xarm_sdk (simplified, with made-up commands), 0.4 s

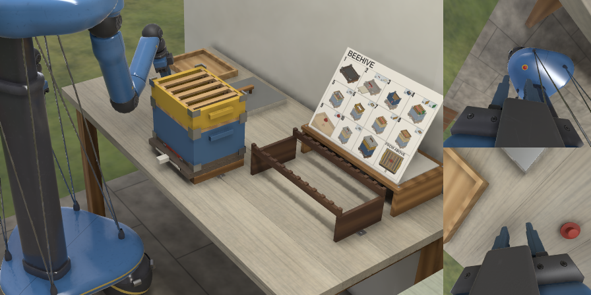R 527 -184 73, 23 -14 -96, -90 -42 -15, 36. L 215 228 -2, 1 1 -100, 0 -100 -1, 32. Base. Camera -1650 -1455 1381, 76 36 -54, 43 -90 1
right.set_servo_cartesian([526.7, -184.4, 73.3, -171.0, -12.8, -67.0])
right.set_gripper_position(328)
left.set_servo_cartesian([215.1, 227.5, -2.4, -179.7, -0.3, -0.3])
left.set_gripper_position(287)
base.move(0.0, 0.0, 0.0)

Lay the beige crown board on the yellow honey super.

right.set_servo_cartesian([576.6, -175.7, 74.1, -170.7, -4.0, -81.3])
base.move(0.1, 0.1, 0.0)
